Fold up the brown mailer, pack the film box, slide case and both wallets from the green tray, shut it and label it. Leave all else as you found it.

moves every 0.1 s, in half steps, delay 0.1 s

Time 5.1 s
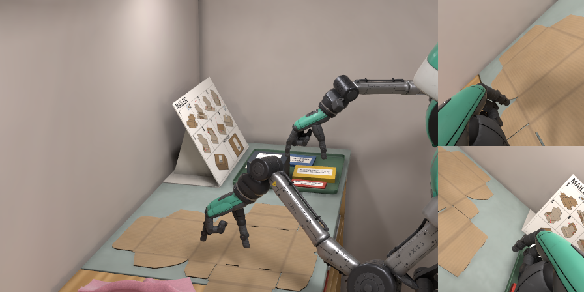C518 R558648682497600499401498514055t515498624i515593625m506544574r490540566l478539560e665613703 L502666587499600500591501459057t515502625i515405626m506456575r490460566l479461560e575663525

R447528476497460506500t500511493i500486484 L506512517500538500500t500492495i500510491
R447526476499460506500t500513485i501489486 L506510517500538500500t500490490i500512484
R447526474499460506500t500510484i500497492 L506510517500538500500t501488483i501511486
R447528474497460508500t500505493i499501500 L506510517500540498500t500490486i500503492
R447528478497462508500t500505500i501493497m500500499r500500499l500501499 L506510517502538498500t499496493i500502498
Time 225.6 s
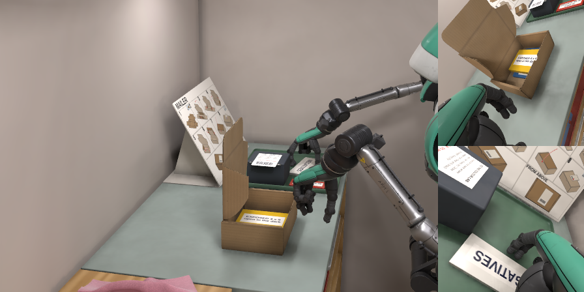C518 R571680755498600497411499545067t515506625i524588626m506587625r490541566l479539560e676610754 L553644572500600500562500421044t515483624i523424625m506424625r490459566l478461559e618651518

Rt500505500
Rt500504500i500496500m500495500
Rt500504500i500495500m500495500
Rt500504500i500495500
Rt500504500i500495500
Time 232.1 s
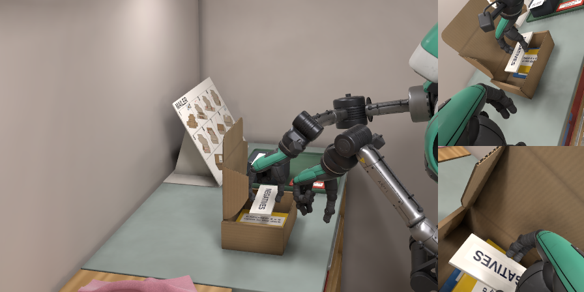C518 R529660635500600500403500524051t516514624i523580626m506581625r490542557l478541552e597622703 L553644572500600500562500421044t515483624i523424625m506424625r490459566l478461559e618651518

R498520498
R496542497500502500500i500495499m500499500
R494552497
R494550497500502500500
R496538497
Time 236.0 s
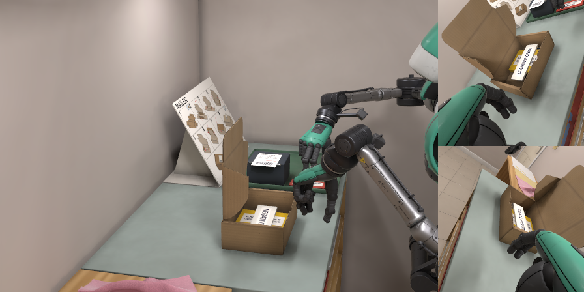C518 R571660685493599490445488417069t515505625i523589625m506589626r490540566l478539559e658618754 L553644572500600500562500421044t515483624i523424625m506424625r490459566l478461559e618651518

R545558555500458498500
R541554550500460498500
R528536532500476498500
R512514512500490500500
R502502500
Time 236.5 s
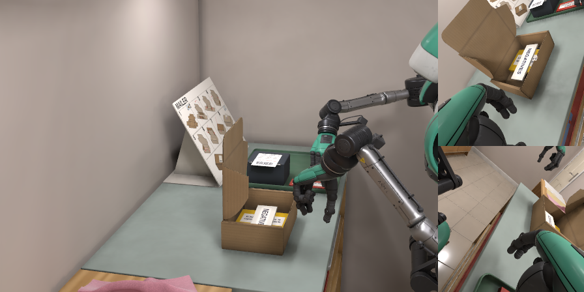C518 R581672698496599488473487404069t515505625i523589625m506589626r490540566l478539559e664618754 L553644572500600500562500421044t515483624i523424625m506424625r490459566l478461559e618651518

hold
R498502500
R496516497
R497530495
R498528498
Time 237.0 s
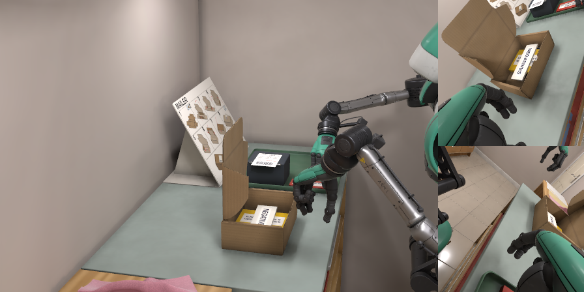C518 R581674698496599488474487404069t515505625i523589625m506589626r490540566l478539559e664619754 L553644572500600500562500421044t515483624i523424625m506424625r490459566l478461559e618651518

R498518500
R496506501e494494501
R493502505e492496501
R492498513
R493500517
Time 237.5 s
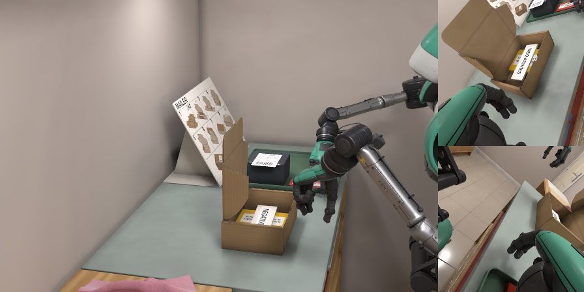C518 R580678698496599488474488404069t515505625i523589625m506589626r490540566l478539559e662619754 L553644572500600500562500421044t515483624i523424625m506424625r490459566l478461559e618651518

R495500520
R495500518
R495500518
R493498519
R493500519
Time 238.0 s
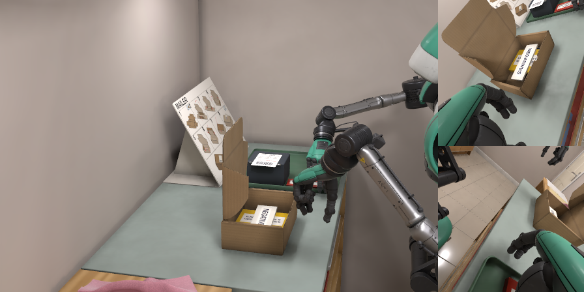C518 R579678702496599488474487404069t515505625i523589625m506589626r490540566l478539559e662619754 L553644572500600500562500421044t515483624i523424625m506424625r490459566l478461559e618651518

R495498518
R501490510
R503480505
R497472506500490500500
R488472512500482498500
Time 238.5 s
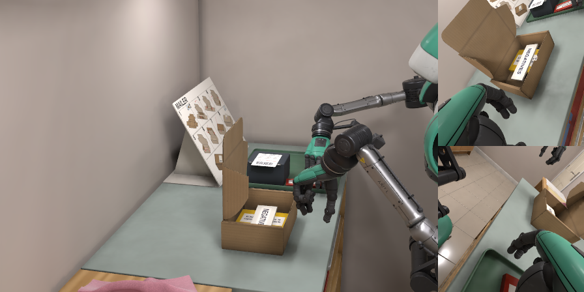C518 R578676706496599488474487404069t515505625i523589625m506589626r490540566l478539559e663619754 L553644572500600500562500421044t515483624i523424625m506424625r490459566l478461559e618651518

R486482510500486498500
hold
hold
R502498500
R500500502
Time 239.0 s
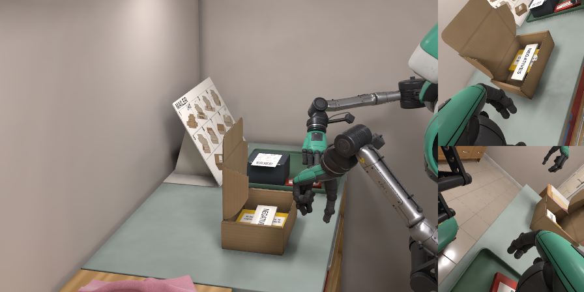C518 R576673707498599488482488402069t515505625i523589625m506589626r490540566l478539559e659620753 L553644572500600500562500421044t515483624i523424625m506424625r490459566l478461559e618651518

R484504512506498499500
R468510524513496496500
R459512531517496494500
R462512529517496494500
R475512517
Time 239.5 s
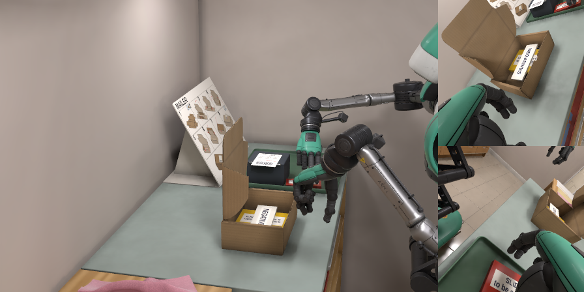C518 R571674711501600495484495401069t515505625i523589625m506589626r490540566l478539559e653622752 L553644572500600500562500421044t515483624i523424625m506424625r490459566l478461559e618651518

R491516507
R500518502502500500500
R502516500
R500514498
R500512498
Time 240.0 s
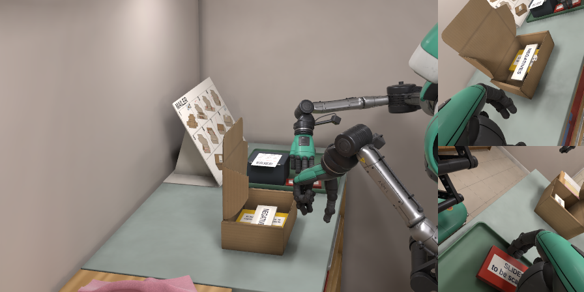C518 R568678714502600500485500401069t515505625i523589625m506589626r490540566l478539559e649623751 L553644572500600500562500421044t515483624i523424625m506424625r490459566l478461559e618651518

R500510500m500501500
Rm500503500
hold
Rm500504500
Rt500502500i500496500m500498500
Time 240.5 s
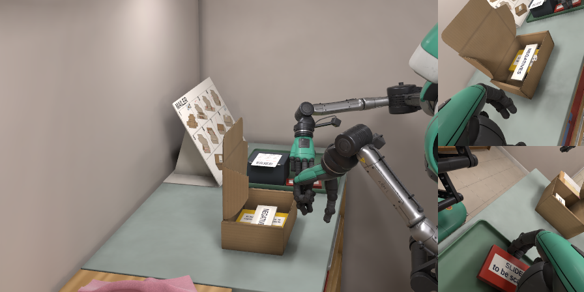C518 R568679714502600499485499401068t515505625i523589625m507587625r490540566l478539559e649624751 L553644572500600500562500421044t515483624i523424625m506424625r490459566l478461559e618651518

R498502500t500504500i500494500m500495500
R495502503t500504500i500494501
R495500505t500504500i500494500m500502500
R497500506t500504500i500495500
Rt500504500i500501500
Rt500504500i500502500
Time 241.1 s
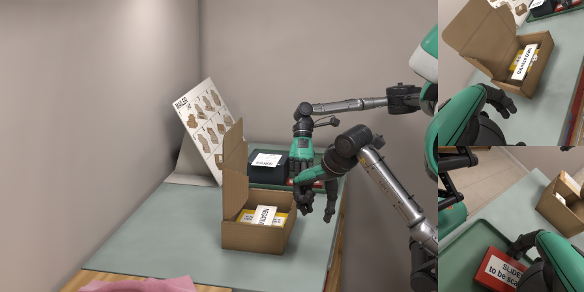C518 R568680715502600499485500401058t515509625i523580625m507585625r490540566l478539559e648624751 L553644572500600500562500421044t515483624i523424625m506424625r490459566l478461559e618651518

Rt500504500
Rt500504500
Rt500504500
Rt500504500
Rt500501500m499499501
Rt500506499i500497500m499497500r500500499l501501499
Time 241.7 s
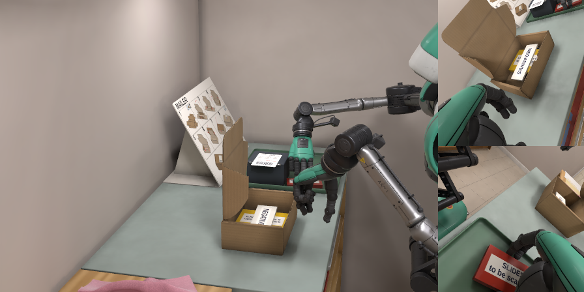C518 R568680715502600500485500401056t515513625i524583625m507586625r490540566l478539559e648624751 L553644572500600500562500421044t515483624i523424625m506424625r490459566l478461559e618651518

Rt500511499i500494500m499494500r500500497l501501497
Rt500513498i500492499m500493499
Ri499492499r500500497l501500497
R502496500t501513498i499490499m500493499r500500497
R504490501l500500498
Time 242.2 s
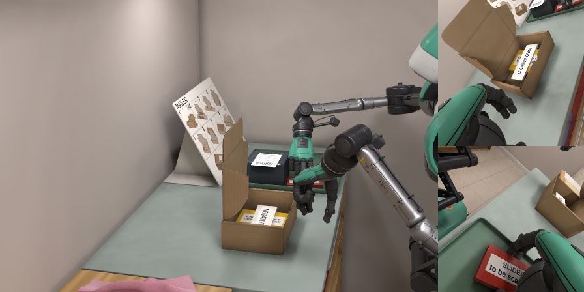C518 R568679715502600500485500401051t515516624i524581625m506583625r490540562l479540555e648624751 L553644572500600500562500421044t515483624i523424625m506424625r490459566l478461559e618651518

R506482499t501514498r500500497l500500498
R508478497
R513472496r500501497l500501498
R513470496e513482506
R508478497
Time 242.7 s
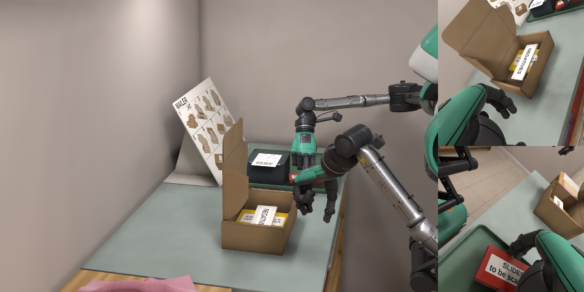C518 R570675714502600500485500401051t515516624i524581625m506583625r490541558l479540553e650622752 L553644572500600500562500421044t515483624i523424625m506424625r490459566l478461559e618651518

Rt502514498r499501499l500501499
hold
hold
R503476482500510502500r500501499l500501499
R505456464501522504500
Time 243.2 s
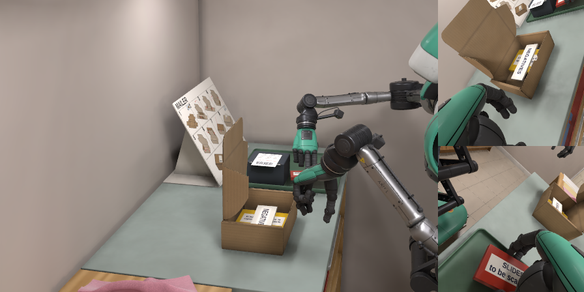C518 R570673714502600500485500401051t516516624i524581625m506583625r490542557l478542552e651621752 L553644572500600500562500421044t515483624i523424625m506424625r490459566l478461559e618651518

R501452452501530504500
R492462444500534502500
R484468439500538500500
R481472439500538500500
R481472439500538500500
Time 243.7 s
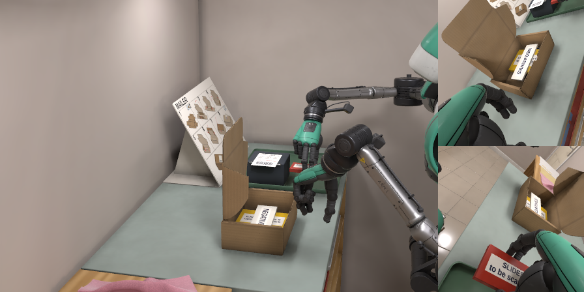C518 R569662701500600501457501410051t516516624i524581625m506583625r490542556l478542551e654618753 L553644572500600500562500421044t515483624i523424625m506424625r490459566l478461559e618651518

R479474438498540502500
R475482436500540502500
R469490437500540500500e457500490
R463496436500540500500e447500486
R463496436500540502500
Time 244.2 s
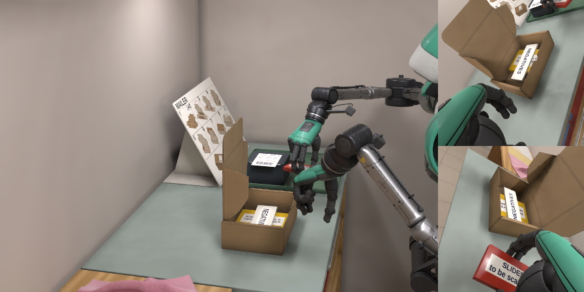C518 R562658685501600500429501429051t516516624i524581625m506583625r490542556l478542551e647618752 L553644572500600500562500421044t515483624i523424625m506424625r490459566l478461559e618651518

R465496436500538502500
R465494436500538500500
R463494436500540500500
R463496436500540502500
R465498436500540502500
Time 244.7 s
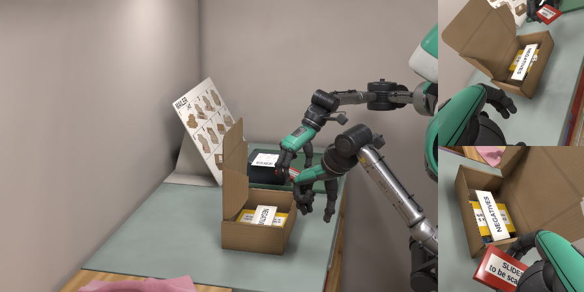C518 R552657668500600500410500457051t516516624i524581625m506583625r490542556l478542551e630619745 L553644572500600500562500421044t515483624i523424625m506424625r490459566l478461559e618651518

R464496438500540500500
R460498438500540500500
R456504437502540500500e429498431
R456508439502538502500e434496426
R456506439500538502500e439496420
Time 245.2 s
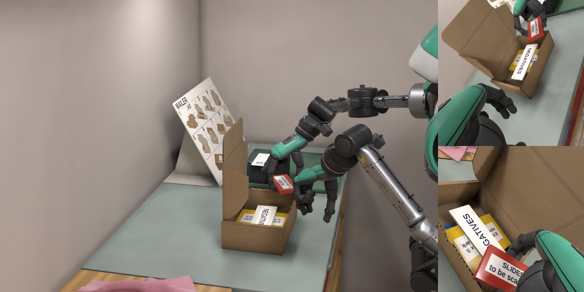C518 R542657653501600500400501491051t516516624i524581625m506583625r490542556l478542551e612621730 L553644572500600500562500421044t515483624i523424625m506424625r490459566l478461559e618651518

R458506439500540500500
R456506439500540500500t500514498r500501500
R456506439502538502500
R460504444502536502500
R475502464500524502500
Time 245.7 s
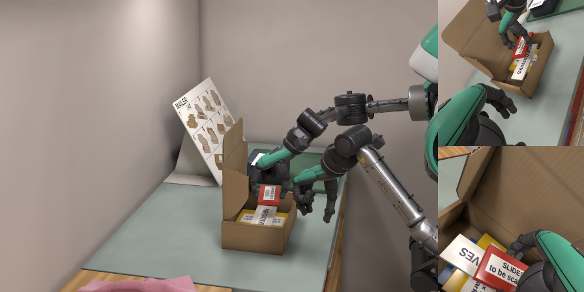C518 R531659637500600500403500525051t515516624i524581625m506583625r490543556l478542551e598620708 L553644572500600500562500421044t515483624i523424625m506424625r490459566l478461559e618651518

R490500486500510500500
hold
hold
R498518500500498502500
R494538497
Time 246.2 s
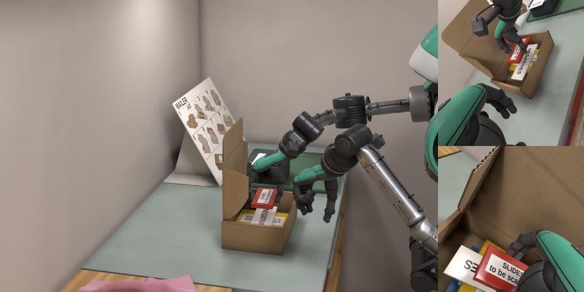C518 R529660634500600500405500532051t515516624i524581625m506583625r490543556l478542551e596620700 L553644572500600500562500421044t515483624i523424625m506424625r490459566l478461559e618651518

R494550497500498500500
R496546497500498500500e502514498
R498532500
R500520500
R500514500
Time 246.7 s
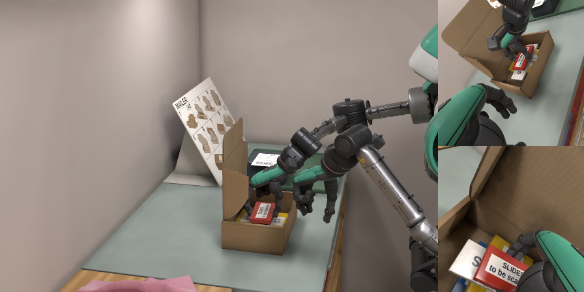C518 R527670634500600500405500531051t515516624i524581625m506583625r490543556l478542551e596624699 L553644572500600500562500421044t515483624i523424625m506424625r490459566l478461559e618651518

R500514500
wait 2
Rt501511499i499493500m500496500 Li500501500
Rt500504500i500498500m500499500
R500500500t500499500i500501500m500501500
R500498500t500499500i500501500m500501500
R500492500t500498500i500502500m500502500
R502482502500498500500t500498500i500502500m500502500
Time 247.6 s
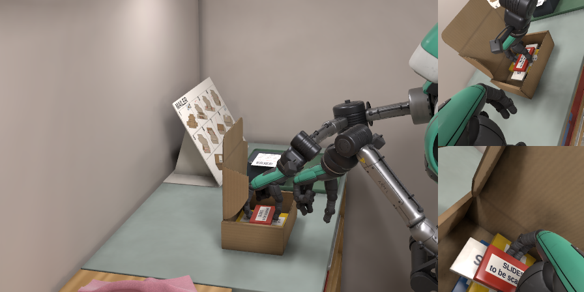C518 R527672634500600500405500531054t515514624i524582625m506584625r490543556l478542551e596625699 L553644572500600500562500421044t515483624i523425625m506424625r490459566l478461559e618651518

R511458510500496500500t500494500i500505500m500505500r500499501l500499501
R520436519500492500500t500494500i500503500m500503500r500500503l501498504 L499500504
R529432538500486500500m500501500r500498506l500499503 L492504529500496500500
R536442560500480498500m500499500r500499503l501498505e527474579 L484510556500492500500
R541454581500474498500r500497504l500500503e542480599 L479514574500488500500
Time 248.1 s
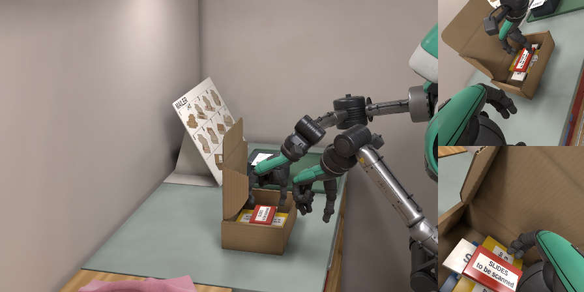C518 R531661637499600500403499525065t515507624i524587625m506588625r490542560l478541554e598621706 L552644574500600500562500422044t515483624i523425625m506424625r490459566l478461559e617650518

R543458593498470500500r500498503l500500503e557484607 L479516576500488502500
R541468595496468499500r500499503l500500502 L479516576500488502500
R532472587490470501500r500500502 L479514574502488502500
R517484575482472501500 L479514574502488500500e448492525
R503492565471476502500r500501501l501500501 L478514572502490500500e446508539
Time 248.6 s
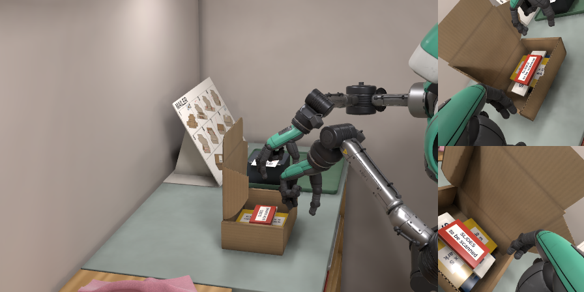C518 R540651659499600497400499501065t515507624i524587625m506587625r490539564l478540558e612619731 L547648593500600499570499428044t515483624i523425625m506424625r490459566l478461559e606643518

R496498558467476503500r500501501 L474512569502490500500
R494500558465478505500l500499501 L473514565502490502500
R494498558467478505500 L473512563502492502500
R494498558467478505500 L475512561500492502500
R492500557467478505500 L475510561500492500500
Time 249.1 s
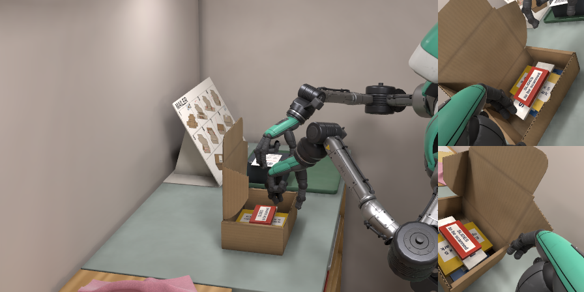C518 R540650673498596471402492481065t515507624i524587625m506587625r490540566l478539560e630623744 L540652610500600500575500434044t515483624i523425625m506424625r490459566l478461559e593646529

R491502559465478505500 L473510561502492500500
R492500557465478505500 L471512561502492500500
R492500553469478506500 L473512559500492502500
R495498532479486503500 L473512559500492502500
R498500512 L476510555502492502500
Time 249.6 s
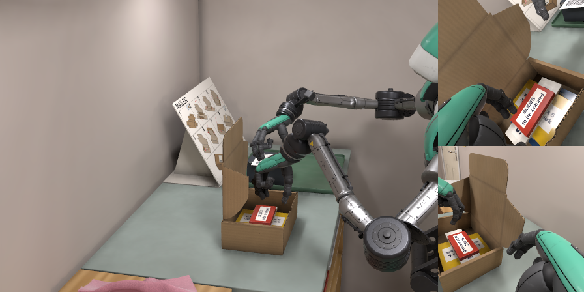C518 R538649687502583445408480466065t515507624i524587625m506587625r490540566l478539560e638628746 L533655625501600500580499440044t515483624i523425625m506424625r490459566l478461559e584649544

R502498500 L485506536
R502500498
hold
L502500498500500500500
hold
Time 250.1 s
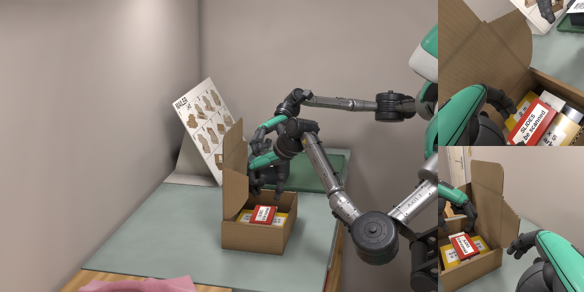C518 R538649688503581442409479465065t515507624i524587625m506587625r490540566l478539560e638629746 L530656633500600500582500442044t515483624i523425625m506424625r490459566l478461559e581650551

R496500501t500502500i500497500m500497500 L500502500
R469500506t500508500i500492500m500492500 L500510500
R438500511t500504500i500498500m500498500 L500522500
R419502513t501517499i499493500m500493499r500500498l501501498e429496461 L498530498
R417502512t500502500i500496500m500496500r500500501l501500500e427490457 L498530498
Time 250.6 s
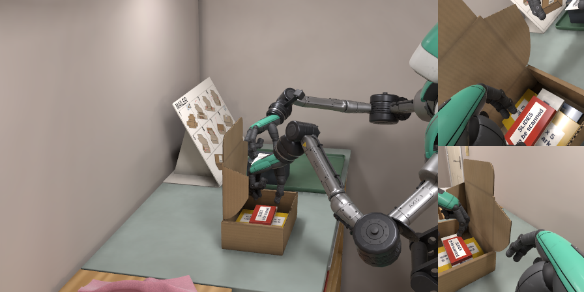C518 R530649690504581441409479465055t515512624i524582625m506583625r490540566l478539559e632630743 L530659633500600500582500443044t515483624i523425625m506424625r490459566l478461559e582651551

R419502504t500502500i500495500m500496500r500500501e426488451 L500530500
R424504491t500506499i500496500m500497500r500500501 L502530500
R438506465502500502500t501521495i499491498m500491498r500500497l500500498 L500528500
R456504443t500502500i500498500m500498500r499500500l500501500 L500528498
R472504427t500491501i501503500m500502501r500500501l500500501 L500526498
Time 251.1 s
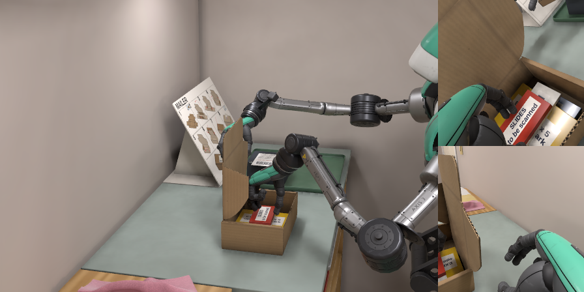C518 R511651685504581441409479464027t516530622i523571624m506572624r490540565l479539558e613628728 L530668633500600500582500442044t515483624i523425625m506424625r490459566l478461559e585654549

R480502426i501505501 L500524498
R489502450 L502520500
hold
Li501498501
hold
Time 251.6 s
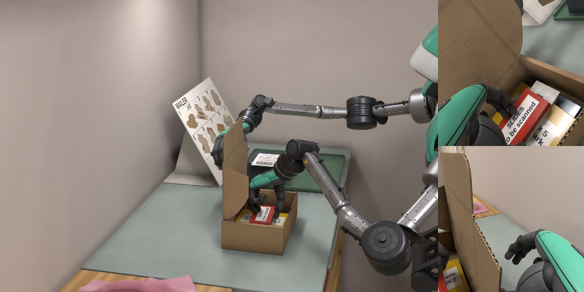C518 R508651675504581442409478464044t515517624i524576625m506577625r490540566l479539560e610628724 L530669633498600502582502443043t515483624i523426625m506425625r490459566l478461559e586654548

hold
R498500500
R496500499 Li501497501
Lm500499501
hold
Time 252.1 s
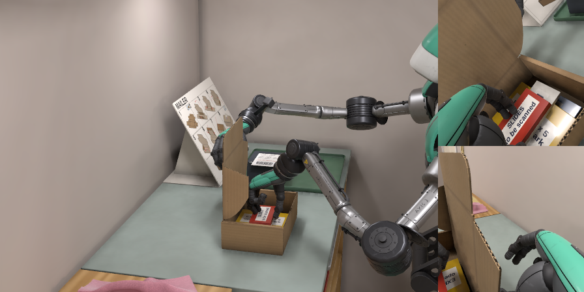C518 R508651675503581442409478464044t515517624i524576625m506577625r490540566l479539560e609628724 L530669633498600502582503443043t515483624i524426625m506425625r490459566l478461559e586654548

Li500496501
Lm500498501
hold
R502502498
R524504487 Li501495501
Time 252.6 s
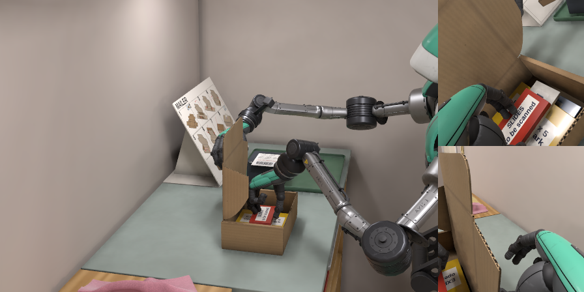C518 R508651675503581442409478464044t515517624i524576625m506577625r490540566l479539560e609628724 L530669633498600502582503443043t515483624i524425625m506424625r490459566l478461559e586654548

R546504474e537508540
R549502467
R542498464t501499501
R530490460498500498500t503498501
R522480457t505498501 Li501494501
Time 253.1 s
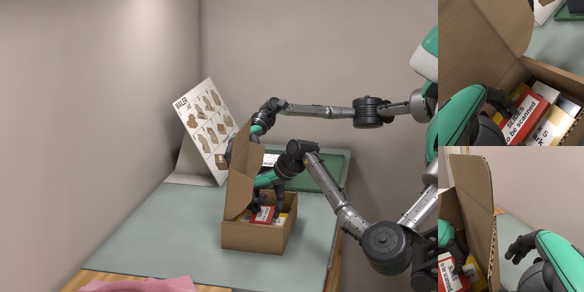C518 R518651668503581442409478464042t511519624i524576625m506577625r490540566l479539560e616630731 L530669633498600502582503443043t515483624i524425625m506424625r490459566l478461559e586654548

R508468457t506498501
R499466462
R496476473t506500500
Rt506502500
Rt506503500 Li500494501
